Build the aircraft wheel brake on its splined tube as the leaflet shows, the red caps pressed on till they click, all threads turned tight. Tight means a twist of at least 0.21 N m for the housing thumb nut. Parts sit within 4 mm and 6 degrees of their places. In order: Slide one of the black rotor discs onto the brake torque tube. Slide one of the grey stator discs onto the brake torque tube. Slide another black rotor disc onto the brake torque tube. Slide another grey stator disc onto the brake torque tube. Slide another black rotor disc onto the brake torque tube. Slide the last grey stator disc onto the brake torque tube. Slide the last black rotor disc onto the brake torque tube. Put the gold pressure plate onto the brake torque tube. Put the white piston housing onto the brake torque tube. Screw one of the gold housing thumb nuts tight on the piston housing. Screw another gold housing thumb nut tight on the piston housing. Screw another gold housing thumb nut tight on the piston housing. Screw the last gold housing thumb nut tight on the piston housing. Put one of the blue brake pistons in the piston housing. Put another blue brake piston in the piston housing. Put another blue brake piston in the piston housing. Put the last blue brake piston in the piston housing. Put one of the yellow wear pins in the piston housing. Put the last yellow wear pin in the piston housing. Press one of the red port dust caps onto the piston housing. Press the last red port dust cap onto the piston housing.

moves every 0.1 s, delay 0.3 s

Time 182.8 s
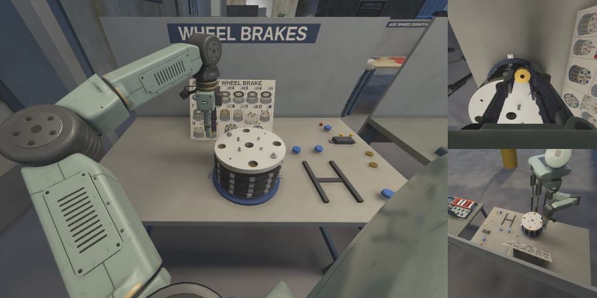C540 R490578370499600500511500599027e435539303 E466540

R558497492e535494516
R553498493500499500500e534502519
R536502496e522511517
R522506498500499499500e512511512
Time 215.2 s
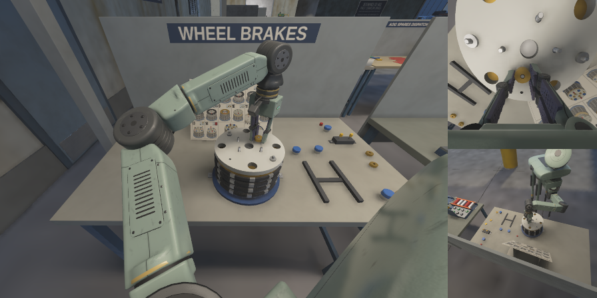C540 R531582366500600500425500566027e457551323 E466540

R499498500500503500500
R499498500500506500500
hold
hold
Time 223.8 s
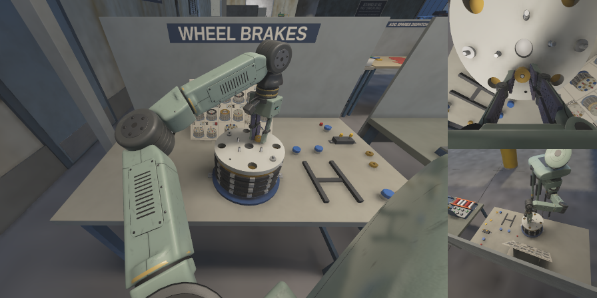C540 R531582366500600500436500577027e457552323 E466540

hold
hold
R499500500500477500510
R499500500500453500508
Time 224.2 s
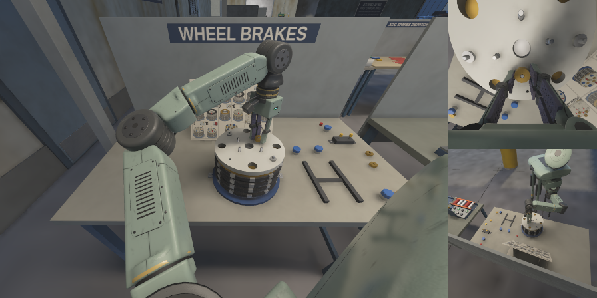C540 R531582366500600500441500581027e457553323 E466540

R499500500500444500500
R499499500500445500500
R499500500500444500500
R500499500500449500500
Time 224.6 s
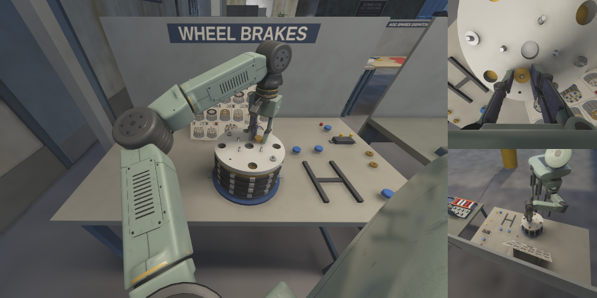C540 R531582366500600500412500548035e457551323 E466540

R500500500500467500500
R500500500500488500500
hold
hold
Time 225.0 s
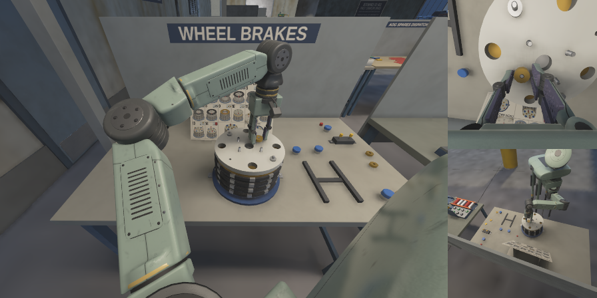C540 R530582366500600500404500474035e456545320 E466540

R500500500500516500482
R500500500500531500500
R500500500500537500500
R500500500500536500500
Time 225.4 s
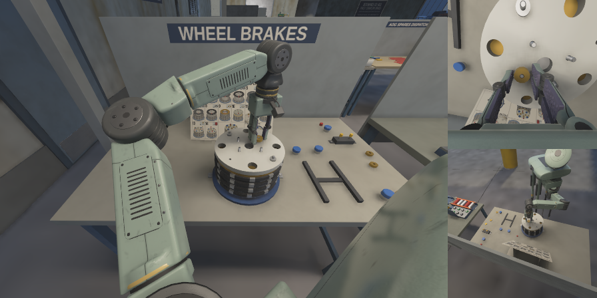C540 R530582366500600500404500471035e456544320 E466540

R500500500500537500500
R500500500500537500500
R499500499500537500500
R499500499500533500500
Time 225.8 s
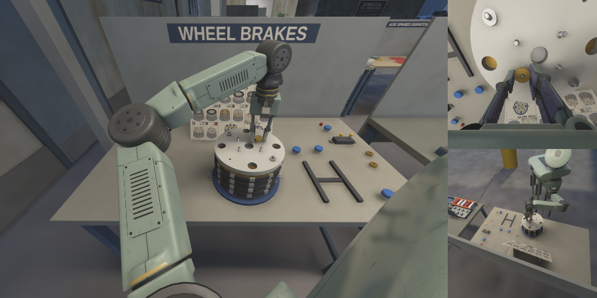C540 R531582366500600500403500525027e457548321 E466540

R499500499500521501500
hold
hold
hold
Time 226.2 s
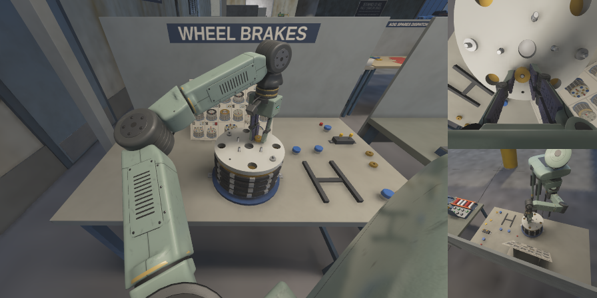C540 R531582366500600500428500569027e457552323 E466540

R499500500500503500500
R499500500500506500500
hold
hold
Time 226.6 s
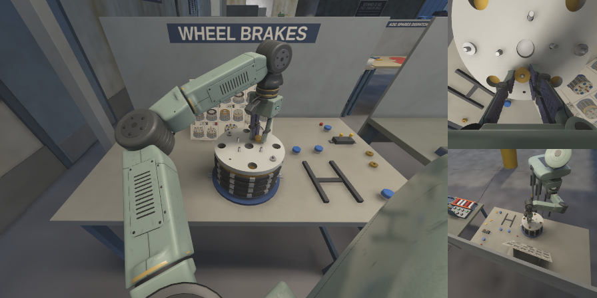C540 R531582366500600500430500572027e457552323 E466540

R499500500500503501500
R499500500500506501500
R499500500500506500500
R499500500500505500500
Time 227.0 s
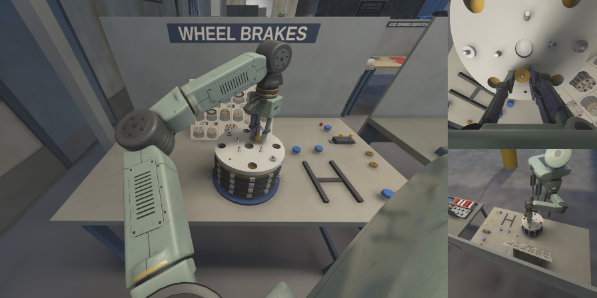C540 R531582366500600500434500575027e457553323 E466540

hold
R499500500500501500500
hold
hold
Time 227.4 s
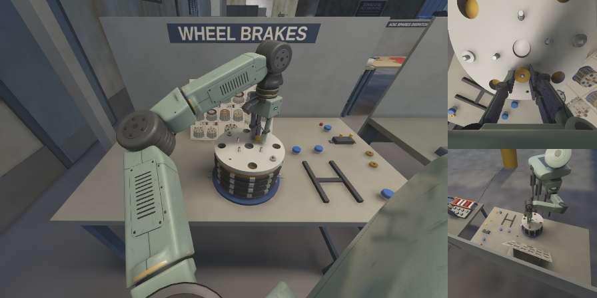C540 R531582366500600500442500581027e457553324 E466540

R499500500500476500510
R499500500500453500508
R499500500500444500500
R499500500500444500500
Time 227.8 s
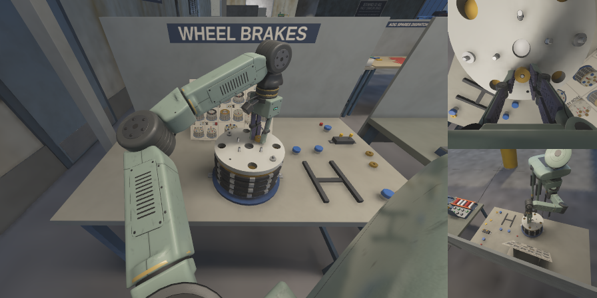C540 R531582366500600500439500580027e457553324 E466540

R499500501500444500500
R500499500500449500500
R500500500500468500500
R500500500500489499500
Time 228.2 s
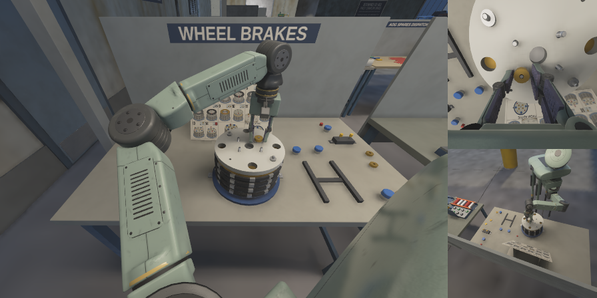C540 R530582366500600501400500509035e456548322 E466540

hold
hold
hold
R501500500500516500482
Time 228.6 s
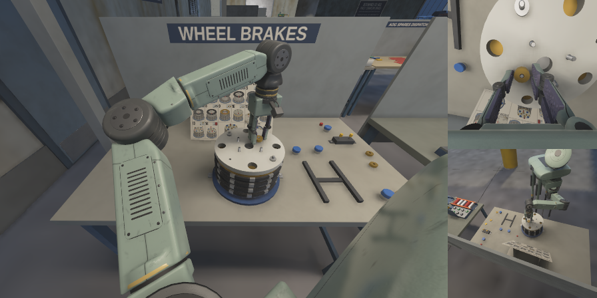C540 R530582366500600500405500470035e456545320 E466540

R501500500500531500500
R500500500500536501500
R499500499500536501500
R499500499500537500500
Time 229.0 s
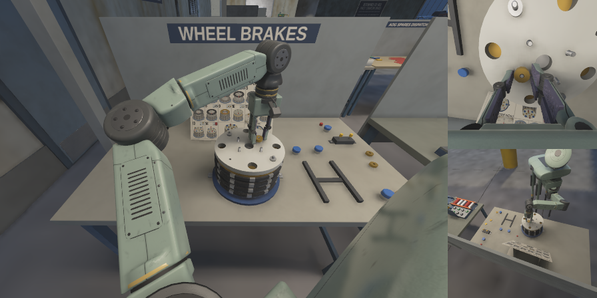C540 R530582366500600500401500486031e456546320 E466540

R499500499500536500500
R499500499500536501500
R499500499500535501500
R499500499500521500500
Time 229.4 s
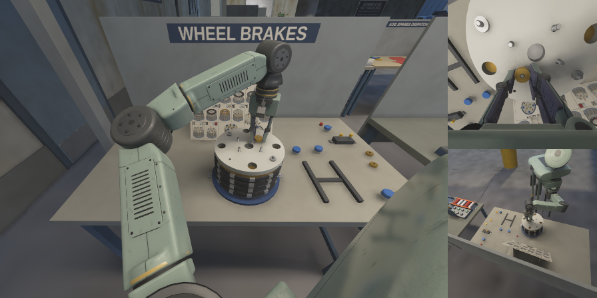C540 R531582366500600501408500539027e457550322 E466540

hold
R499500500500501501500
hold
hold
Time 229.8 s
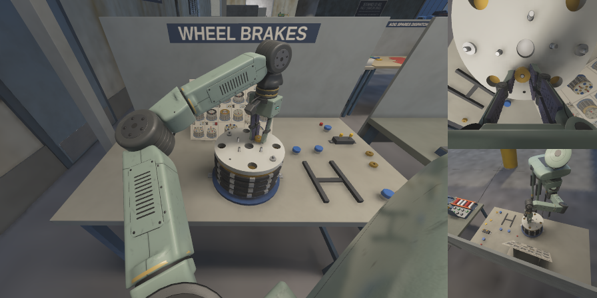C540 R531582366501600501430500572027e457553323 E466540

R498500499500503500500
R498500499500505500500
R499500500500504501500
hold
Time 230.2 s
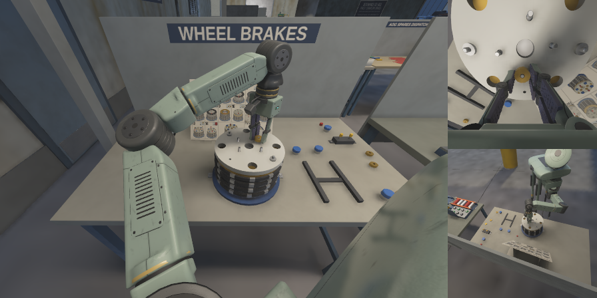C540 R531582366500600501431500573027e457553323 E466540

hold
R498500500500502501500
R498500500500505501500
R499500500500506501500
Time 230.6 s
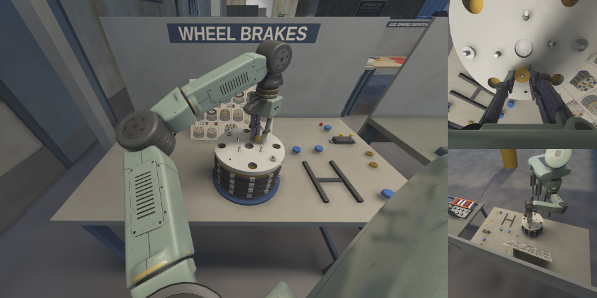C540 R531582366500600501435500576027e457553324 E466540

R499500500500506501500
hold
hold
R498500500500477500510
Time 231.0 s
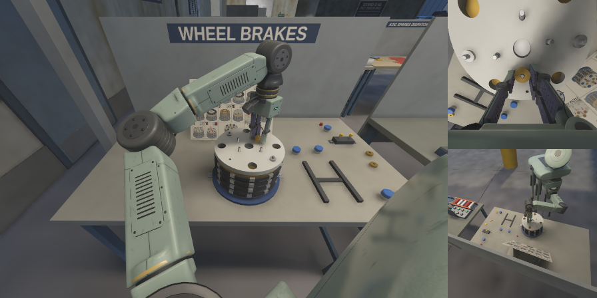C540 R531582366500600501441500581027e457553324 E466540

R498500500500454500508
R499500500499445500500
R500500500499444500500
R500499501500443500500
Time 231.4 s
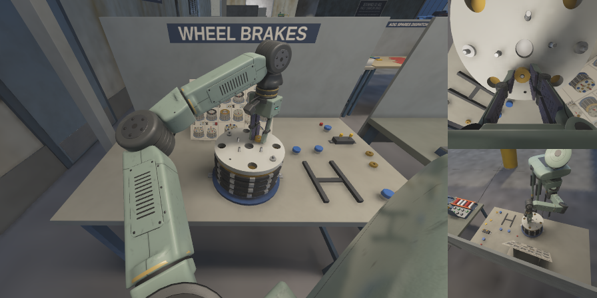C540 R530582366501600500426500567030e457553323 E466540

R499499501500448500500e499483492
R499500500500468500500
hold
R500500500500498500500
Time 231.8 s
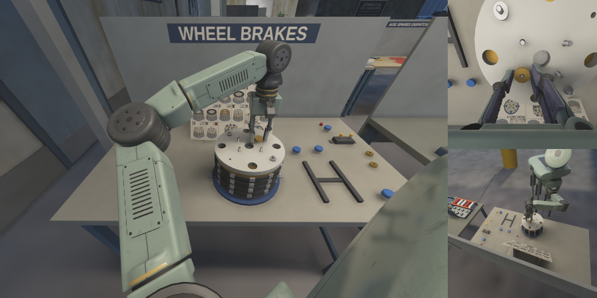C540 R530582366500600500401500490035e456548321 E466540

hold
hold
hold
R501500500500516500482
R501500500500531500500
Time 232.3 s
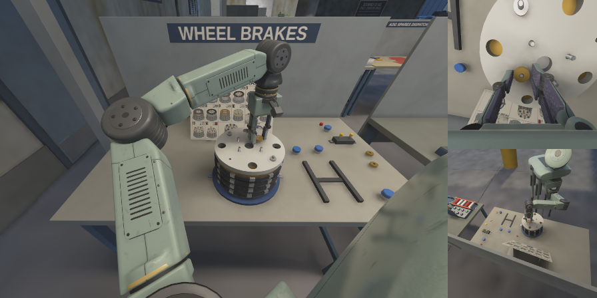C540 R530581366500600500404500471035e456544320 E466540

R500501500500536500500
R499500499500536500500
R499500499500537500500
R499500499500536501500
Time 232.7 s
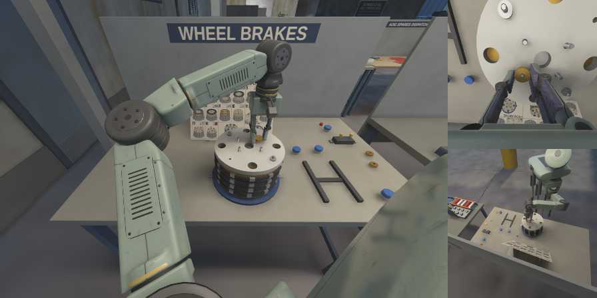C540 R530581366500600500400500500028e456546320 E466540

R499500499500536501500
R499500499500533500500
R499500499500520500500
R499500499500508501500
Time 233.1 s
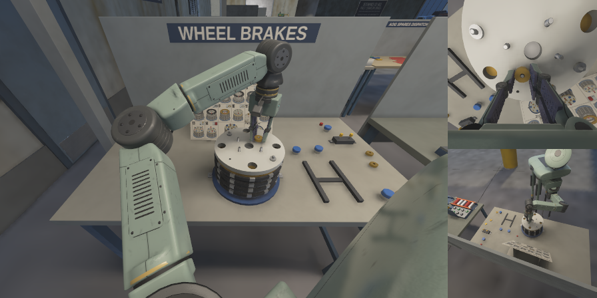C540 R531581366500600500415500553027e457550322 E466540

hold
hold
R500500500500500500500
hold
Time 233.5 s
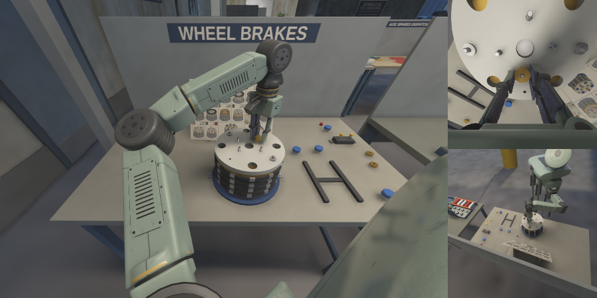C540 R531581366500600500431500573027e457552323 E466540

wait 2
R499500500500476500510
R498501500500453500508
R497501500500444500500
R498500500500443500500
R499499500500443500500
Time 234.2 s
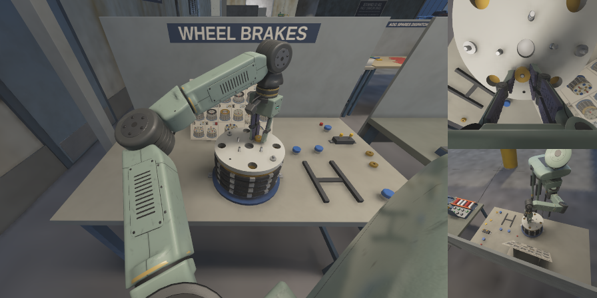C540 R531581366500600500423500563027e457551323 E466540

R500500500500445500500
R500500500500446499500
R499500500500445499500
R499499499500444500500
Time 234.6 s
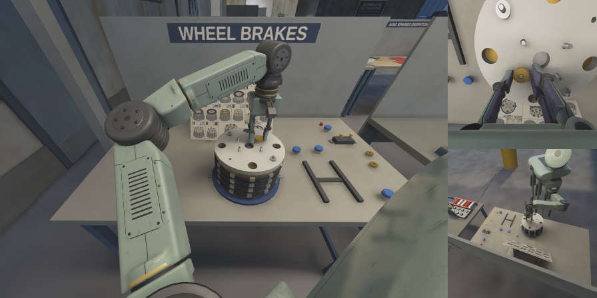C540 R530582366500600500401500484035e456546320 E466540

R499500499500445500500e500495497
R499500500500444500500e499500500
R500500500500444500500e499503501
R500500499500445500500
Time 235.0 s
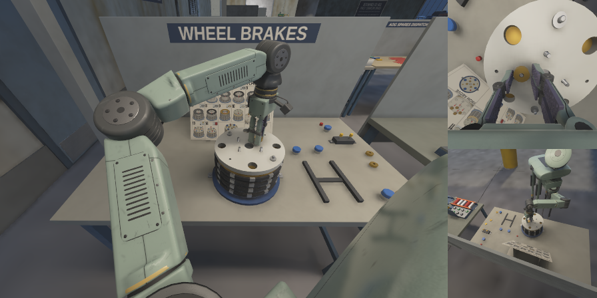C540 R530582366500600500445500416035e456540317 E466540

R500500499500446500500e499501500
R500500499500444500500
R501501499500443499500e499504502
R501500499500444500500e499502500
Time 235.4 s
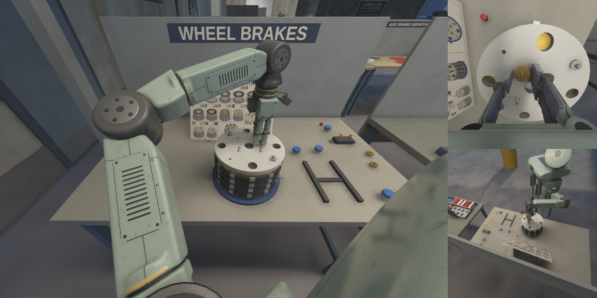C540 R530582365500600500525500403035e456539317 E466540

R501500500500444500500e500504502
R501499500500445500500e501499500
R501500500500444500500e500500500
R500500500500444500500e501499500
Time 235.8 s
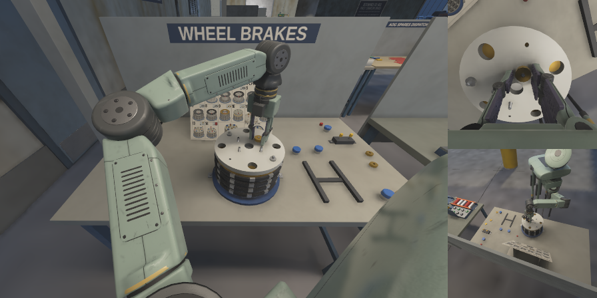C540 R530582365500600500589500455035e456540317 E466540

R500500500500446500500e500502501
R500500500500445500500e501501501
R501500500500452500487
R500500500500491500500
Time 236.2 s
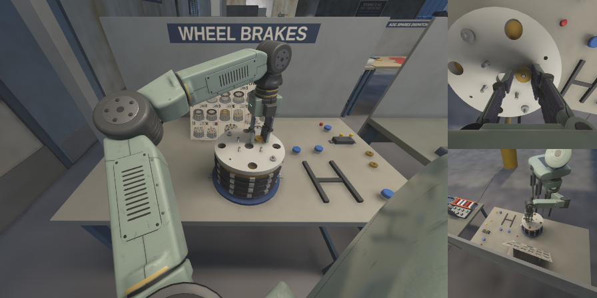C540 R530582365500600500594500535035e456540317 E466540

R500500500500533500500
R499500499500553500500
R498500498500556500500
R498500498499557501500e500518508
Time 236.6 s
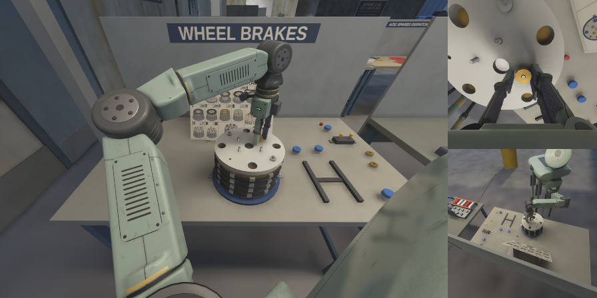C540 R530582365500600500561500579030e456540317 E466540

R498500498499557501493
R497500498500558501500
R497500498500557501500e499503501
R497500499499556501500
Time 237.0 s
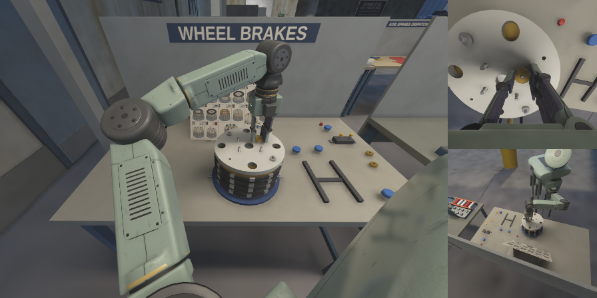C540 R530582365500600501599500512027e456546320 E466540

R497500499499556501500e500502501
R496500499499557501504e499496498
R496500500500556501500e500499500
R497500500500558502500e502503502
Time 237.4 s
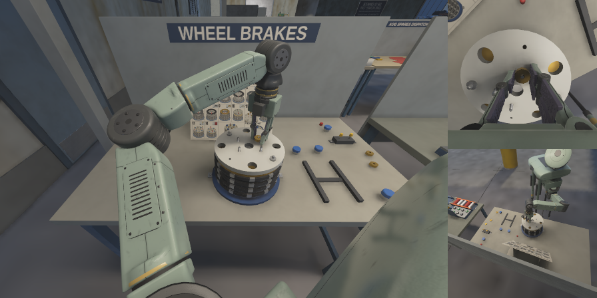C540 R530582366501600501575500434027e456549322 E466540

R497500500500557502500e501497499
R497500500500557501500
R497500501500557501500e500500500
R497500501500558501500e500497499
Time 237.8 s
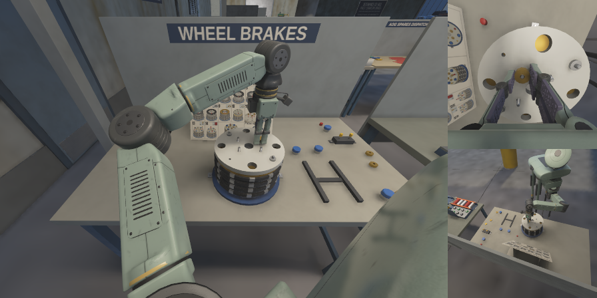C540 R530582366501600500501500400027e456550322 E466540

R498500501500556501500
R498500501501555501500e499498499
R498500501501557500500e499498499
R498500501500557500500e500501500
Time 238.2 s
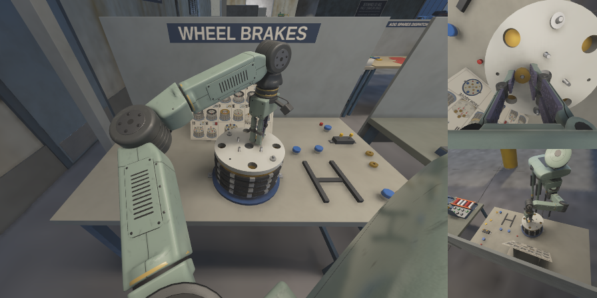C540 R530582366501600500426500433027e456549322 E466540

R499500501500557501500e501497499
R499500501500556501500
R499500500501553500500
R499500500500533500500
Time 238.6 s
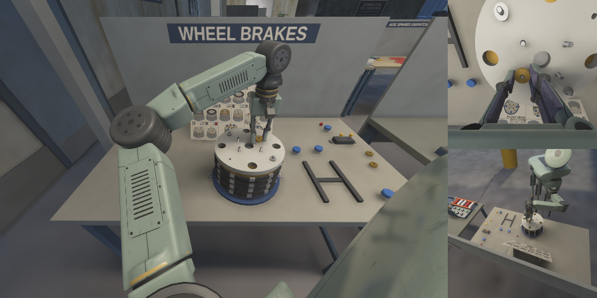C540 R530582366500600500401500510027e456550322 E466540

hold
hold
R499500500500500500500
R499500500500496500510
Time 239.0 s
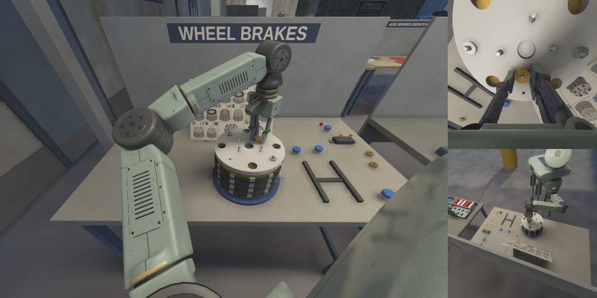C540 R531582365500600500430500571027e457551323 E466540

R499500501500477500508
R499500501500456500500
R500500500500447500500
R500500500500444500500
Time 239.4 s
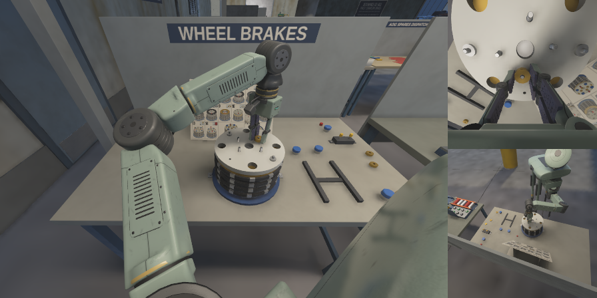C540 R530582366500600500429500571028e457551323 E466540

R499500500500444500500e499483492
R499500500500444500500
R499500500500444500500
R499500500500444500500
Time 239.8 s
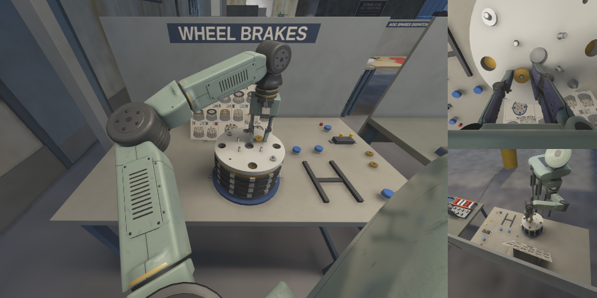C540 R530582366500600500400500506035e456547321 E466540

R499500500500444500500e499497498
R499500499500445500500e498502500
R500500499500444499500e498503501
R500500499501444500500
